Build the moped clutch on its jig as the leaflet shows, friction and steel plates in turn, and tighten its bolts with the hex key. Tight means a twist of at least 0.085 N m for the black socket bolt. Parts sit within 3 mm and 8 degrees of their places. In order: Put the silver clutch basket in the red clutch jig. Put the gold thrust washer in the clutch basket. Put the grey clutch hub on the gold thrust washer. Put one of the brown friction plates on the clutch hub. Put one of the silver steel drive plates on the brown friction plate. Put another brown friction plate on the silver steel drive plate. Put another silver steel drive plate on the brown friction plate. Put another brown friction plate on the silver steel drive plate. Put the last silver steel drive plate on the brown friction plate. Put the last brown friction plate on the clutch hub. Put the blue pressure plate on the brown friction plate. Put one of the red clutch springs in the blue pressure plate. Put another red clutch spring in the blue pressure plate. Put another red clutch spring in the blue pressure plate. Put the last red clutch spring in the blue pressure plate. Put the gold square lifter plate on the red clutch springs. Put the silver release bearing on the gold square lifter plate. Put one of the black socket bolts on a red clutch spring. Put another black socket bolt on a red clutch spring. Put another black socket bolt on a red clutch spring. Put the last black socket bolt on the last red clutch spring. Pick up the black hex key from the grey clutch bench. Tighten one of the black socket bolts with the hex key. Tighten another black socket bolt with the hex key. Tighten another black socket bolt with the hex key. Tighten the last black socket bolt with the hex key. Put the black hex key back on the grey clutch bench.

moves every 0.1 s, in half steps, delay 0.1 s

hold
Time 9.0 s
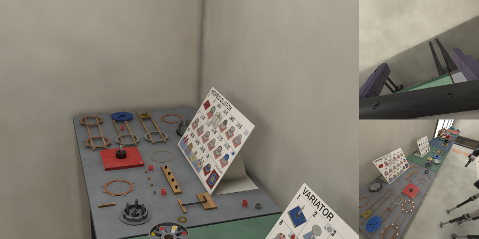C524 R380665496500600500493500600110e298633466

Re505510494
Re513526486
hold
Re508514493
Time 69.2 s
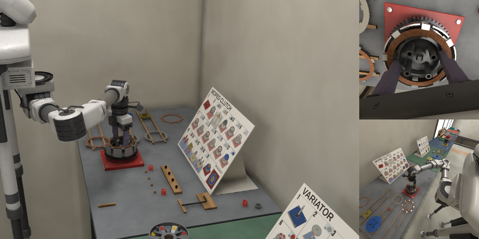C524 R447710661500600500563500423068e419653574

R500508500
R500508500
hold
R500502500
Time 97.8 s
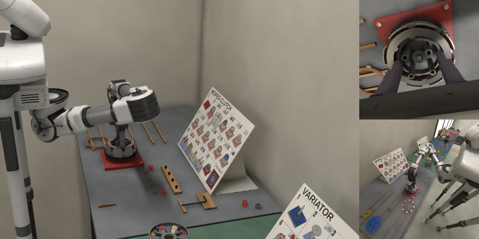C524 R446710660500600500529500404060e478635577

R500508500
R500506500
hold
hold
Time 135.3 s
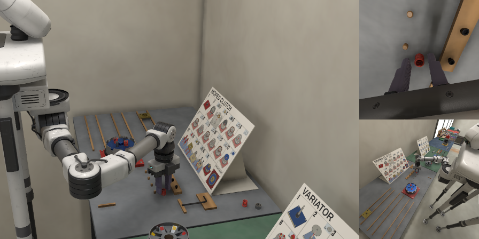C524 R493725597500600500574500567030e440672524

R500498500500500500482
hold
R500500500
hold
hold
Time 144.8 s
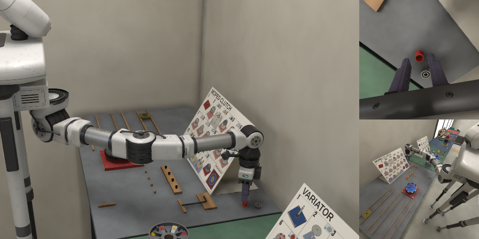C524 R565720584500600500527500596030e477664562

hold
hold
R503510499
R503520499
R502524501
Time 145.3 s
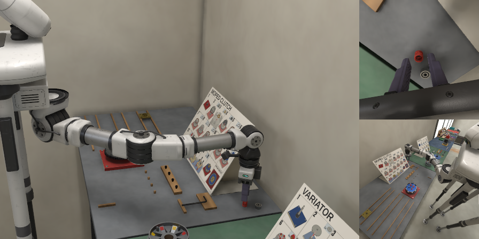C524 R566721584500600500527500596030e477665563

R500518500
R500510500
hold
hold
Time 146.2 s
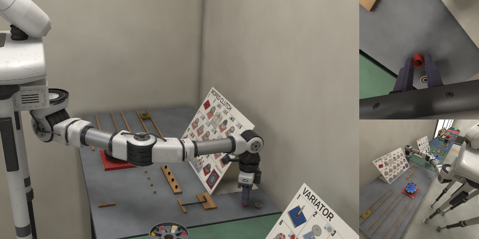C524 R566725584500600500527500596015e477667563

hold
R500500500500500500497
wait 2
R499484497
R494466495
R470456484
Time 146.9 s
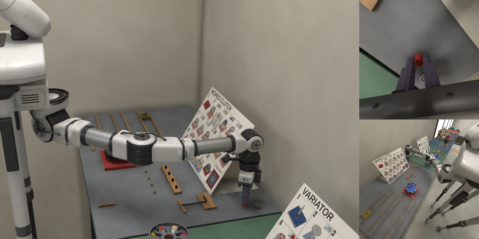C524 R566723583500600500527500596015e477666563

R443454475
R416452491502500501500e442488413
R397450517
R390456541
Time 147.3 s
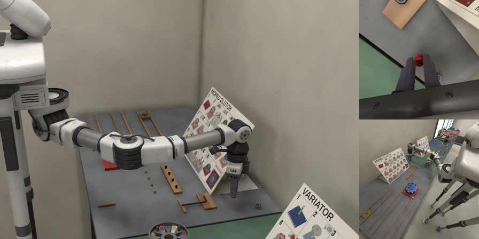C524 R552713581501600500527500596015e469662549

R389466556
R394470569
R396474575
R398478580
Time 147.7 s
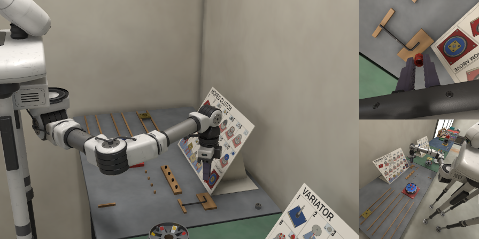C524 R528705593501600500527500596015e458660537

R399480583
R400482585
R402484586
R404484590502500501500
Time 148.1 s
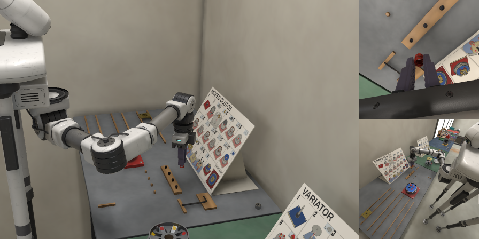C524 R507701610500600500527500596015e456657535

R406486590
R406490590
R405492592
R406492595
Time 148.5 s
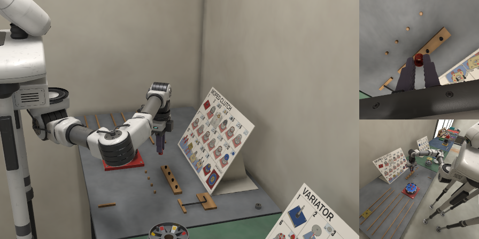C524 R486699628500600500527500596015e461654540

R408492596
R408496596
R410500597
R413504594
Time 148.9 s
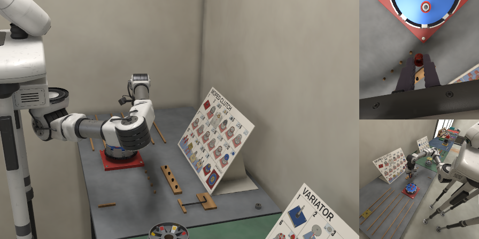C524 R466698648500600499527501596015e472649555

R419508588502500501500
R438512566
R460514543
R481510522
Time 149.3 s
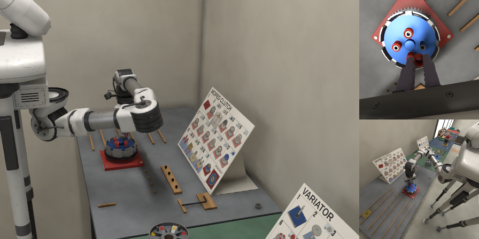C524 R451700664500600500527500596015e480644577

hold
hold
hold
R502502501
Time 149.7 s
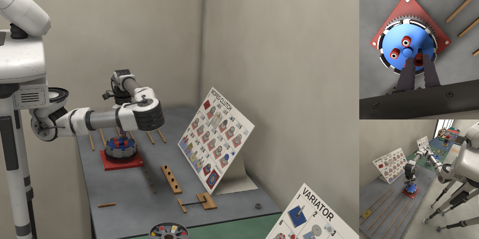C524 R449701665500600500527500596015e481644580

R503504504
R503506504
R502506501499500502500
R500506500
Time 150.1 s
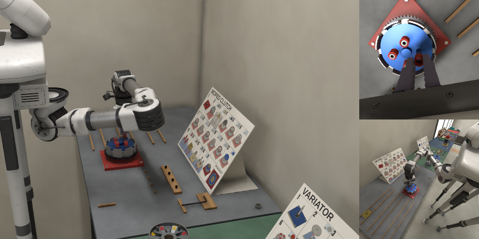C524 R450702666499600500527500596015e482644581

R500506500
hold
R500500500
hold
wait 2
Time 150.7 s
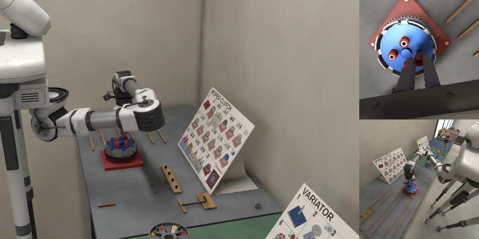C524 R450702666499600500527501596015e482645581

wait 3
R499498502
R497498501498500499500
R500500500
R500502500
R500502500
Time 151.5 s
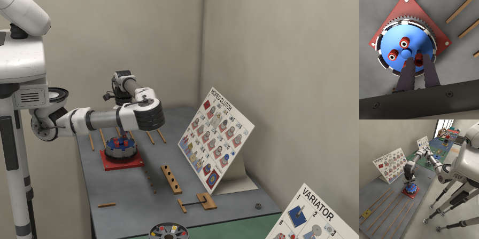C524 R449702666499600499527501596015e482644582

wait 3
R501500498
R501502498
hold
hold
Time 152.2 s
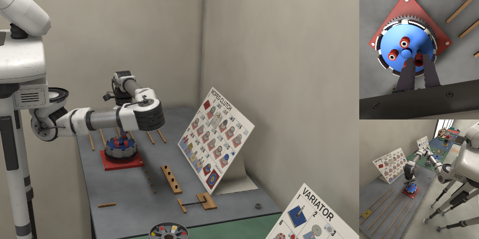C524 R449702666499600499527501596015e482645581

R499502502
R499504502
R500508500
R500510500
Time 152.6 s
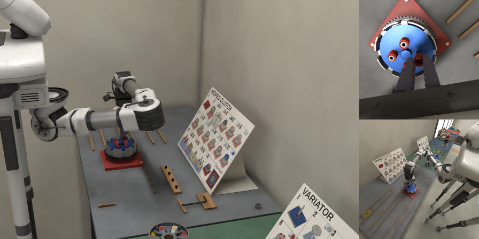C524 R449703666499600499527501596015e482645582

R500510500
R500510500
R500510500
R500508500
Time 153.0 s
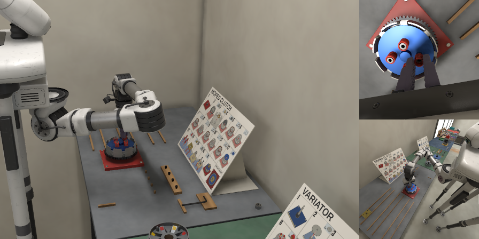C524 R449705666499600499527501596015e482646582

R500508500
R500510500
R500508500
R500504500
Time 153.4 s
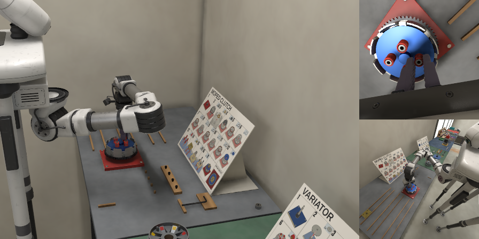C524 R449707666499600499527501596015e482647582

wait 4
R498500499
hold
hold
R501502498500500500507
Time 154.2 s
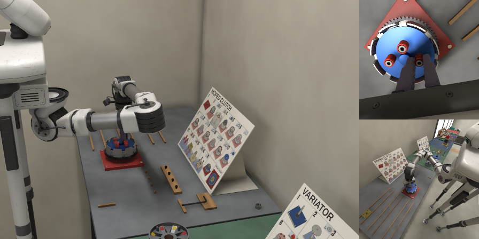C524 R449708666499600499527501596015e482647582

hold
hold
hold
hold
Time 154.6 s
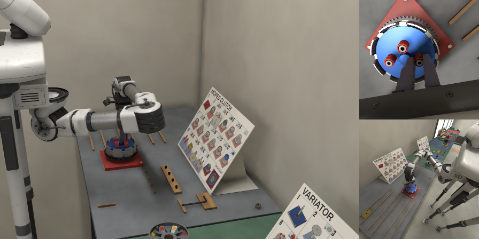C524 R449708666499600499527501596022e482647581

hold
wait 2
R500484500
R500470500
R500464500503500499500
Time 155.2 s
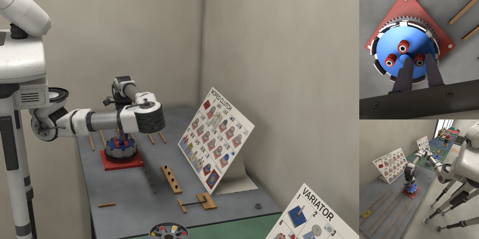C524 R449707666499600499527501596022e482647581

R501468503
R500480500
hold
R500500500
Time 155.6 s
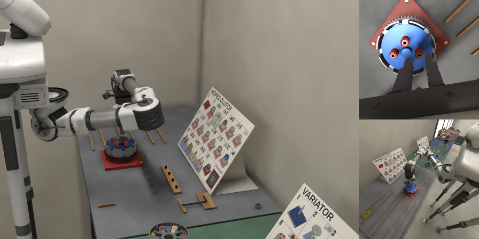C524 R449700666500600500527500596022e481644581

hold
hold
B499505500
B496514500
B493524500
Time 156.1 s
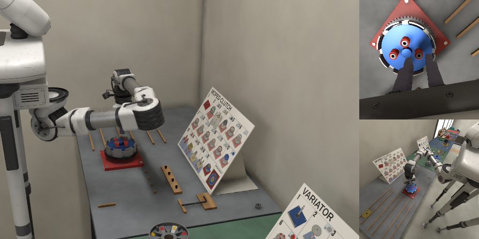C524 R449700667499600500527500596022e481644581

B492531500
B491533500
B492531500
B493526500
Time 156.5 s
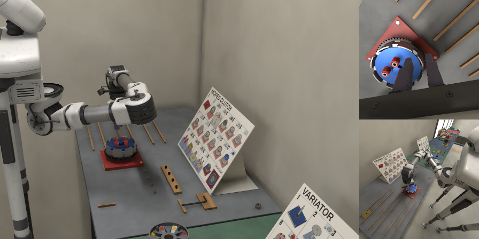C524 R441700678499600500527500596022e474644592

B495518500
hold
hold
hold
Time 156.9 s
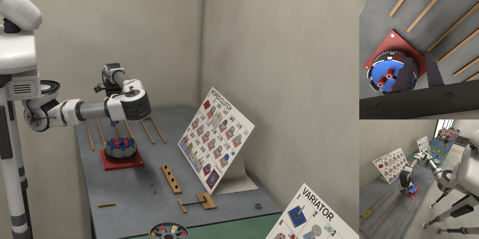C524 R437700684500600500527500596022e470644599

hold
hold
hold
hold
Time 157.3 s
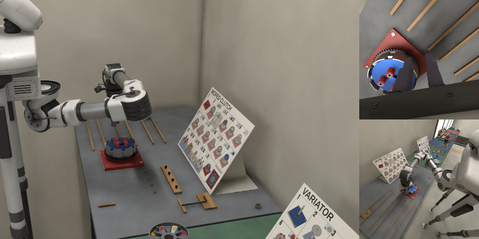C524 R438700684500600500527500596022e470644598

R505492518500498500500
R511488538500492500540
R519492567500482500540
R526502590500474500540
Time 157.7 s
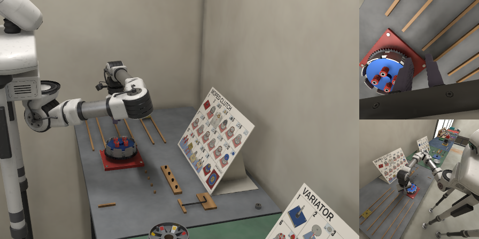C524 R439699689499600500523500597022e471643602

R530512605500468500540
R532516610501464498540
R532520610501464498528
R534524611501466498500
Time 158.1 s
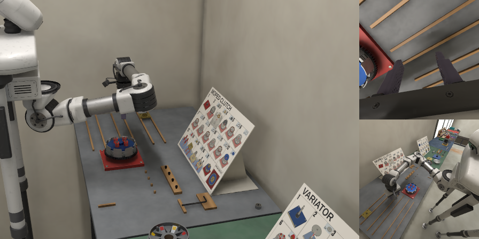C524 R446701712500600500499500600064e473645622

R533526613500470500500
R531528612500474500500
R532530610501478498500
R533532608501482498500
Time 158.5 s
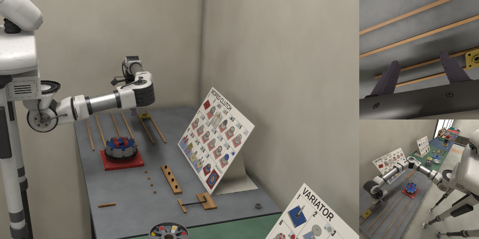C524 R452706736499600499478501598070e471650644

R533536608501488498500
R531538608503492499500
R529540602
R527542593
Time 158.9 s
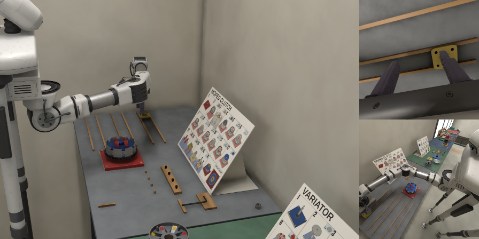C524 R458714759499600500470500595070e462655666

R521540568501500498500
R514534540
R507520517
R502506505
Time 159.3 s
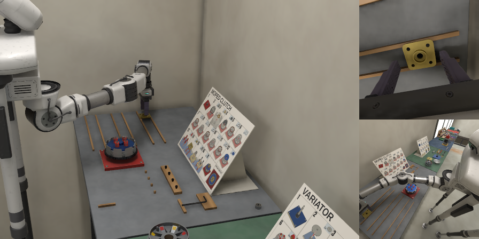C524 R462721772499600500470500595070e451661681

hold
hold
R498510499500502500500
R498518499500504500500
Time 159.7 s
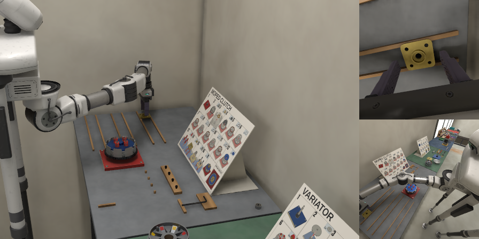C524 R462722772500600500470500595070e451661682

R498522499
R498518499
R500510500
hold
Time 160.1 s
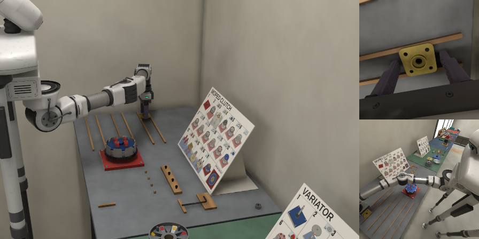C524 R461726772500600500472500596070e451663682

R500500500
R500500500500500500482
R500500500
hold
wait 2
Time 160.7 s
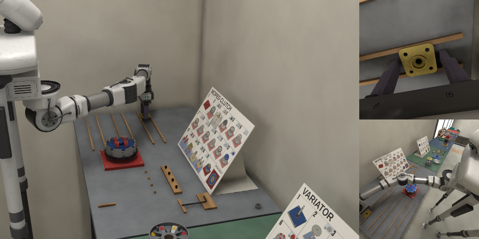C524 R461726772500600500472500596068e451663682

hold
hold
hold
R498484490500500500497
R496466476
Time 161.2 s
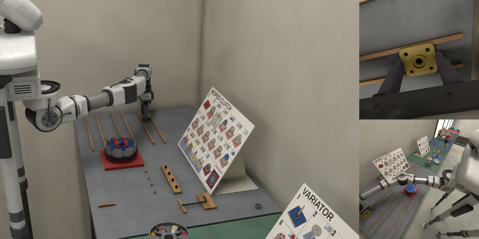C524 R461726772500600500472500596055e451663682

R493454441
R487452410
R484456388500502500500
R482460380500506500500
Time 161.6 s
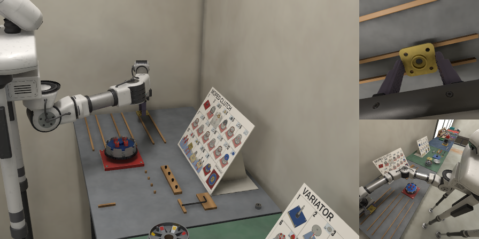C524 R459716757500600500472500596055e460658669

R481464376499516502500
R480466373499530502500
R480468373499544502500e527480382
R480472373499554502500
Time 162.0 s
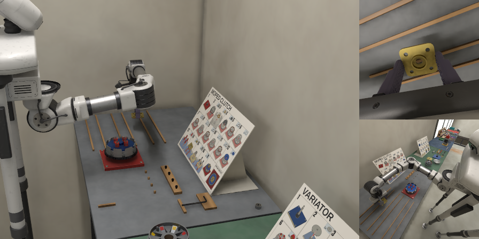C524 R456709730501600501487499599055e471651644

R482474374500566500500
R480476373500574500500
R480478373499580502500
R480480373499586502500
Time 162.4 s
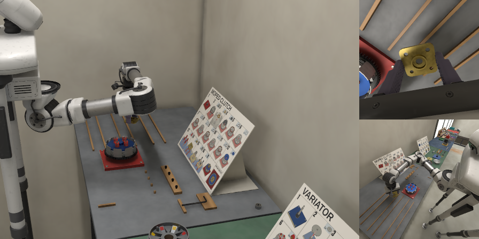C524 R452704703501600501536499593055e473646618

R481484372499590502500
R480488373499588502500
R481496378499580502500
R484504390500566500500
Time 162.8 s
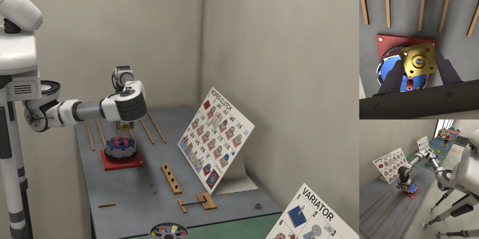C524 R448701676501600500584499554055e467640590

R488516419500542500500
R492522447499520502500
R496516476
hold
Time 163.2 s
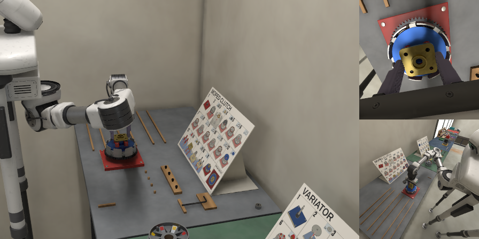C524 R446705661500600500596500529055e457640571

R500500500
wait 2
R502500501
R504500502501500503500
hold
R502502501
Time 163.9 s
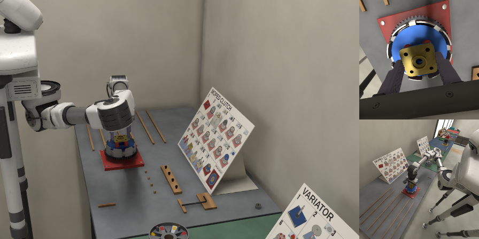C524 R446705661499600500596501529055e456641570

R500504500
hold
hold
hold
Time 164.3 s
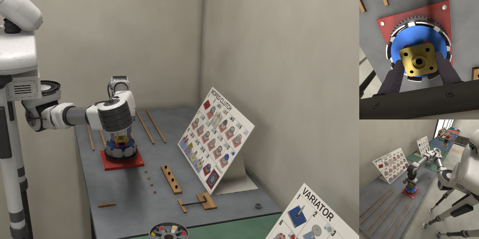C524 R447705661499600500596501529055e456641570

R500502500500500500510
hold
hold
R500500500
hold
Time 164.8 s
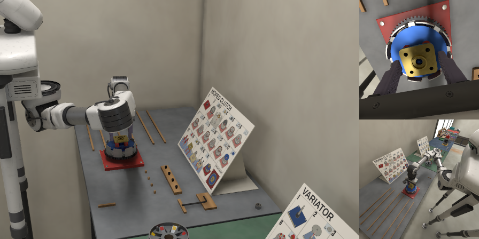C524 R447706661499600500596501529065e457641570

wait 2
R500486500
R500470500
R500464500501500498500
R500468500
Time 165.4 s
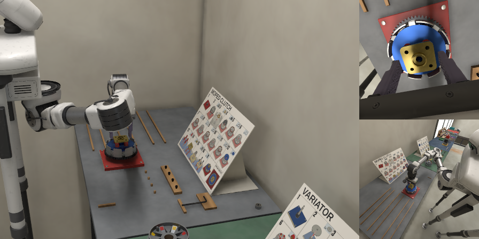C524 R447702661499600500596501529065e456640570

R500480500
hold
hold
hold
